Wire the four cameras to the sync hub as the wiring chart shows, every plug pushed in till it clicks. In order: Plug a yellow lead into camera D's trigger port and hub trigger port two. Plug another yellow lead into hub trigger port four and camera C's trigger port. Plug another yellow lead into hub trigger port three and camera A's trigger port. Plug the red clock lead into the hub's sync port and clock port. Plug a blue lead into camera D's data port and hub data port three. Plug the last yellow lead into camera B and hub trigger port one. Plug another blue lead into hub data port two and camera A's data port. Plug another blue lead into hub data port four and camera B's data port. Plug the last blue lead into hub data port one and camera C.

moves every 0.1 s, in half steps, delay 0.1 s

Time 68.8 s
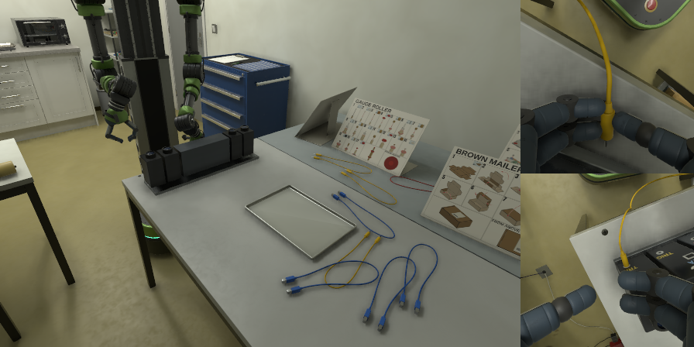C531 R358648550516599499590486540019t500482630i512517630m488518630e315601627 L426695599507600497544500590007t500513629i512490631m488489631e414600662

Lt500489493i500506495m500507495
Lt500492495i500505497m500506497
Lt500493496i500506497m500506497
L498496503499504502500
L495490504496510502500
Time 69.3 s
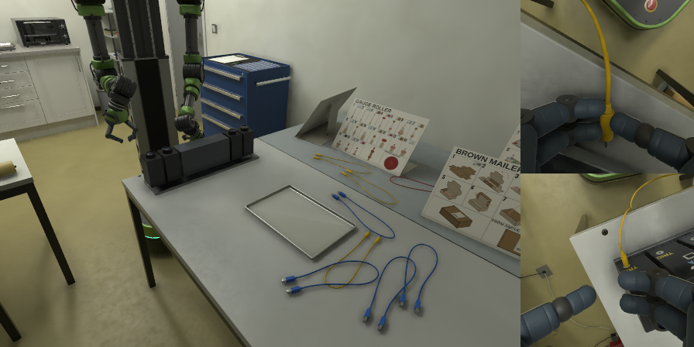C531 R358648549516599499590486540019t500482630i512517630m488518630e315601627 L426695600507600497544500590004t500511628i512490630m488489630e414600662

L497480505493522505500
L501472503489536507500
L506468501486548508500
L510466499485552510500
L510468499485548510500t500492496m500507497
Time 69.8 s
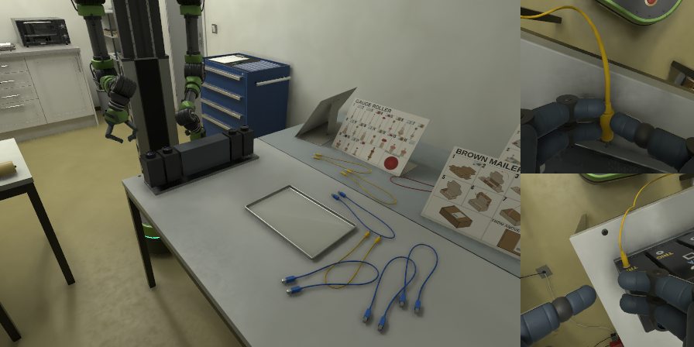C531 R358648550516599499590486540019t500482630i512517630m488518630e315601627 L426690600500599489563508577004t500511628i512490630m488489630e414601671

L508472498488540509500i500507496m500507496
L505480499492530507500
Lt500495498i500505498m500505498
L500496500497506501500t500498500i500503499m500503499
hold
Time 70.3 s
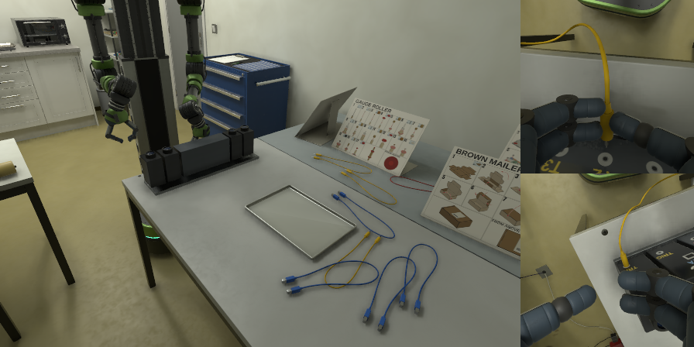C531 R358648550516599499590486540019t500482630i512517630m488518630e315601627 L427685599491598484579517558004t500511628i512490631m488489631e414601680

hold
hold
L506496497500502500500
L512494491500506500500t500496498
L514494487
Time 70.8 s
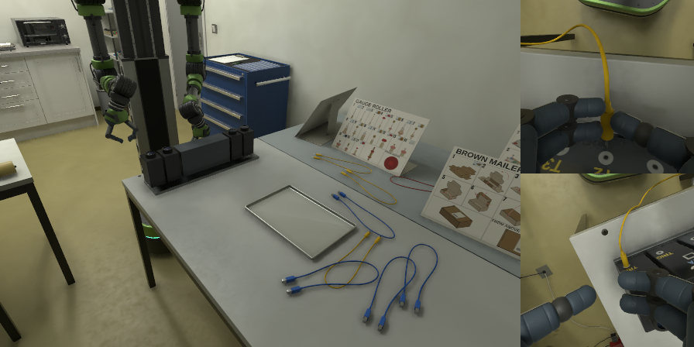C531 R358648550516599499590486540019t500482630i512517630m488518630e315601627 L428685598491598483580517558004t500511629i512490631m488490631e414601680

L511498488
L509498489
L508498491i500503499m500503499
L507498492t500498499
Lt500498502i500503501m500504501
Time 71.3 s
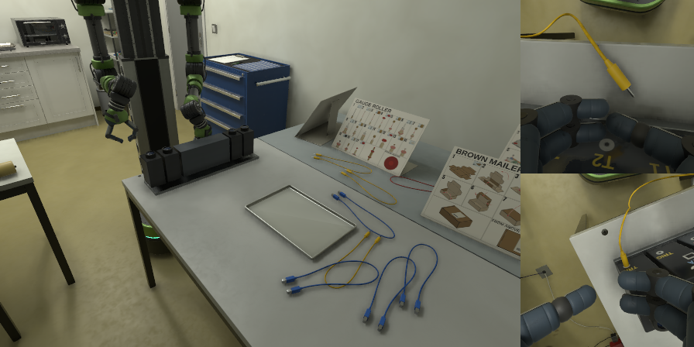C531 R358648549516599499590486540019t500482630i512517630m488518630e315601627 L430685596491598484581517556000t500508627i512493629m488493629e414601677

Lt500501502i500500501m500500501
Lt500497499i500503499m500503499
Lt500491494i500508496m500507496
L500498500t500489493i500509495m500508495
L504498498t500493496i500506497m500506497
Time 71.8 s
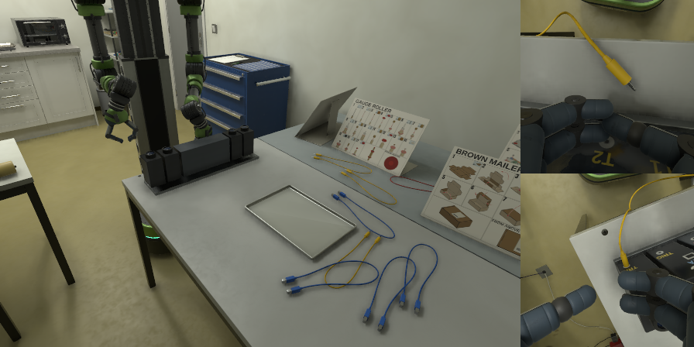C531 R358648550516599499590486540019t500482630i512517630m488518630e315601627 L430685595491598484581517556000t500504627i512497629m488497629e414601676

L506498494t500497499i500503499m500503499
L507500492t500502502i500500501m500500501
L507500492i500499501m500499501
L507500492
L506498494
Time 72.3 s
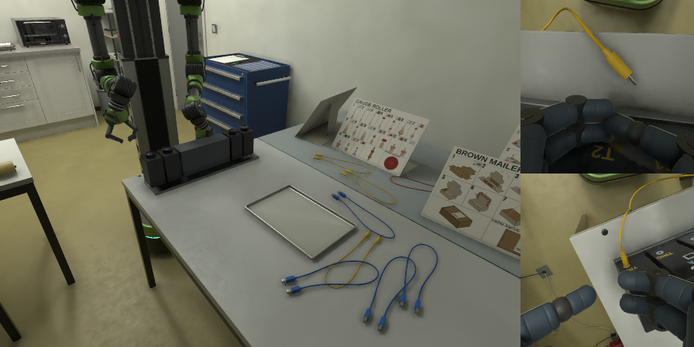C531 R358648549516599499590486540019t500482630i512517630m488518630e315601627 L432685594491598484581517556000t500505628i512496630m488496630e414601675

Li500501500m500501500
Lt500499500
L500498500
Li500501499
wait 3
L501500498
L504500498
hold
hold
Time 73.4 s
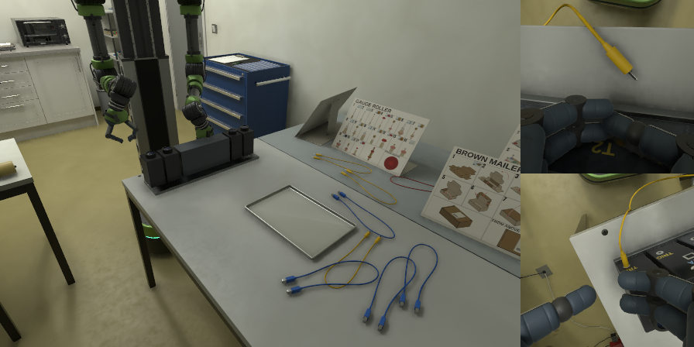C531 R358648550516599499590486540019t500482630i512517630m488518630e315601627 L432685593491598483581517556000t500505629i512496630m488496630e414601674

hold
L503500495
L506500494
hold
hold
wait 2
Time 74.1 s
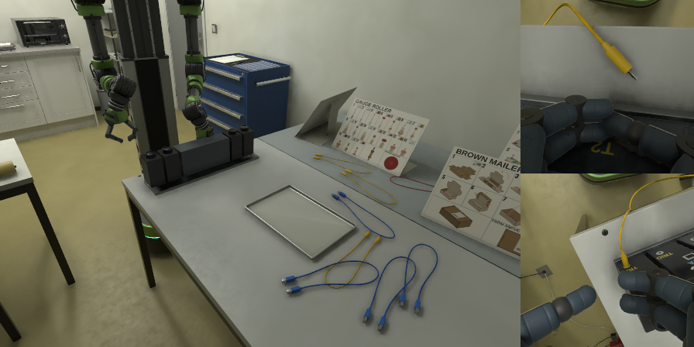C531 R357648550516599499590486540019t500482630i512517630m488518630e315601627 L432685593491598483581517556000t500505628i512496630m488496630e414601674

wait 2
L495498504t500501500m500501500
L486496513502496501500t500506501i500495500m500496500
L477496524503482499500t500512501i500489500m500489500
L476498530506466497500t500513501i500486500m500486500
L477500528508444493500t500510500i500489500
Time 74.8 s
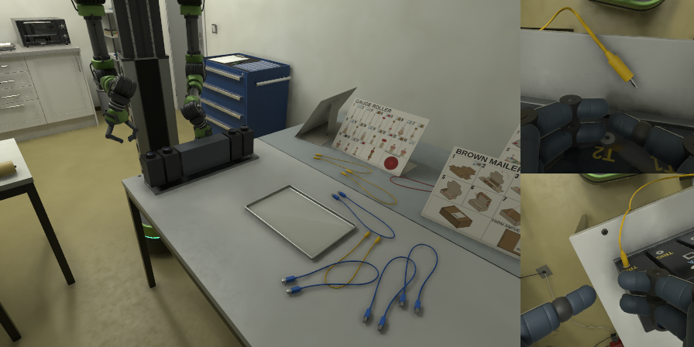C531 R358648549516599499590486540019t500482630i512517630m488518630e315601627 L430684595493598483578516561005t500512629i512490630m488490630e414601675

L482502524511426493500
L483500518510416494500
L484500516504416498500
L486500517497426501500
L488500516495440501500
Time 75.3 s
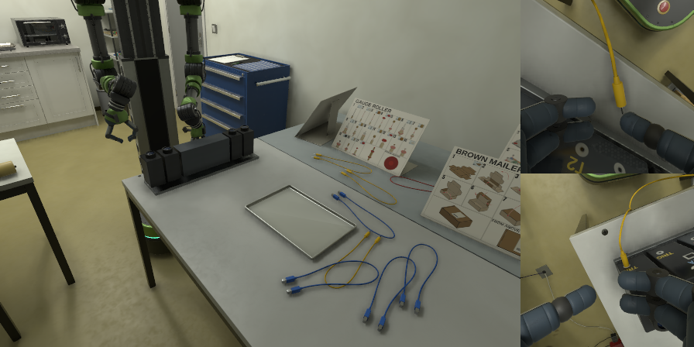C531 R358648549516599499590486540019t500482630i512517630m488518630e315601627 L426685599505599488533510594021t500520629i512482630m488482630e414601672

L493498512495462501500
hold
hold
hold
hold
hold
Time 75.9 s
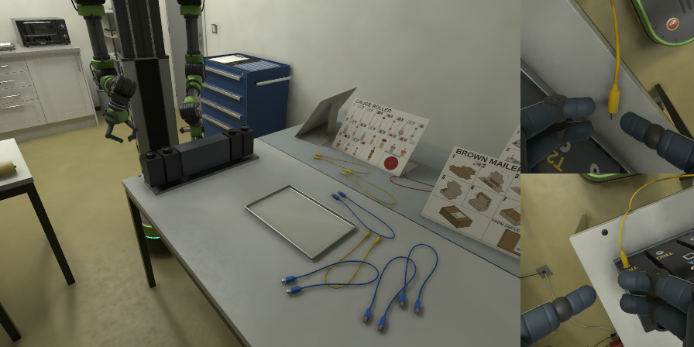C531 R358648550516599499590486540019t500482630i512517630m488518630e315601627 L425685601507599487512513599021t500520629i512482630m488481630e414601673

L497510505504500500500
L495522509511498502500
L496538507518498501500
L499546502521498500500
L503544499516498500500
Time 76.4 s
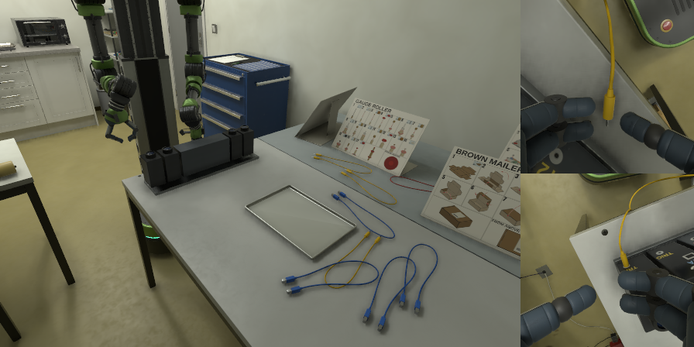C531 R358648550516599499590486540019t500482630i512517630m488518630e315601627 L425688602507599492511507599021t500520629i512482630m488481630e414601669

L503534499
L502518501
hold
hold
hold
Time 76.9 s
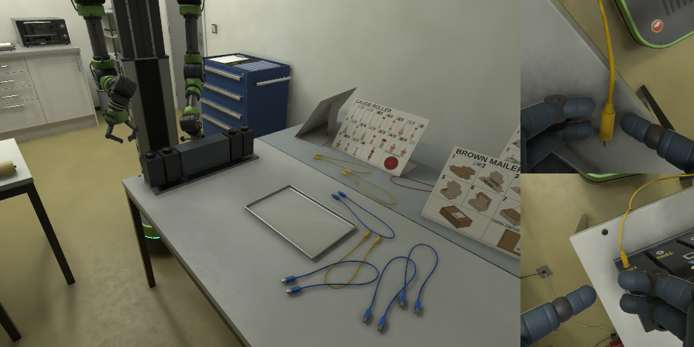C531 R358648549516599499590486540019t500482630i512517630m488518630e315601627 L425695602507600499510500600021t500520629i512482630m488481630e415600661

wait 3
L501502503
L502502501
Lt500501501
hold
hold
Lt500497501i500504500m500504500
Lt500496500m500505500
